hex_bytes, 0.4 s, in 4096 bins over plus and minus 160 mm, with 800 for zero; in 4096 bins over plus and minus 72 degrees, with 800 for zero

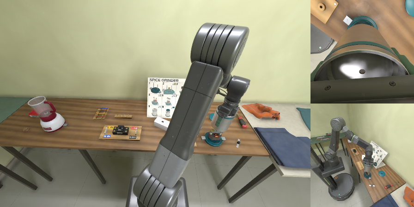R 377 545 507, -1 100 0, 73 0 68, 96. Base. Camera 738, 0 64 76, 100 0 0

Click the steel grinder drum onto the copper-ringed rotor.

7D781084A7FB7FE80C358800800800
